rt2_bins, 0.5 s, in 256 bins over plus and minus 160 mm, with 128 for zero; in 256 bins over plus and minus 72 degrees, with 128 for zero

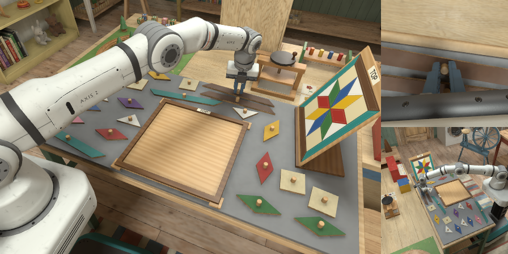R 740 -373 36, 12 2 -99, 13 -99 -1, 13. Camera -98 -437 680, 66 21 -72, 30 -95 1

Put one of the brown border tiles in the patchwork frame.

0 114 129 165 128 128 110 239
